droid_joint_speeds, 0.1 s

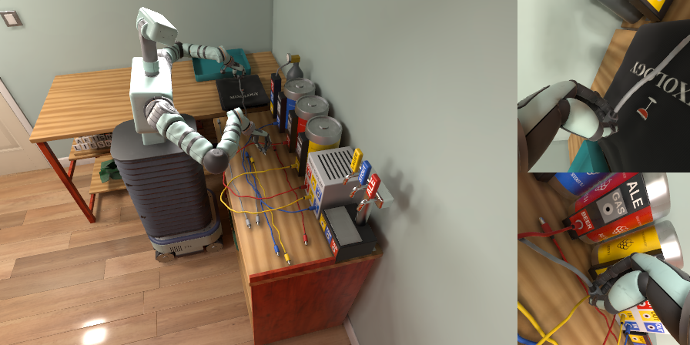R joints 57 72 -57 131 67 -105 97, 470 -261 130, 8 -31 -95, 100 6 6, 9, tips 13 27 104, 21 48 107, 5 48 104. L joints 27 75 -19 122 70 -95 64, 478 382 137, 2 32 -95, -100 5 0, 11, tips 13 -27 105, 20 -51 106, 5 -50 104. Torso joints 236. Base. Camera 205 -1322 1114, 15 67 -72, 97 -23 -1

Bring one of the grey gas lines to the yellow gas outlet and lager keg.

[-0.03, 0.76, 0.54, 0.19, 0.21, 1.16, -1.46, 1.00, 0.000, 0.000, 0.000, 0.000, 0.000, 0.000, 0.000, 0.000, 0.000, 0.22, -0.07, -0.07, 0.28, 0.20, 0.15, -0.56, 1.00, 0.000, 0.000, 0.000, 0.000, 0.000, 0.000, 0.000, 0.000, 0.000, 0.000, 0.000, 0.000, 0.00]
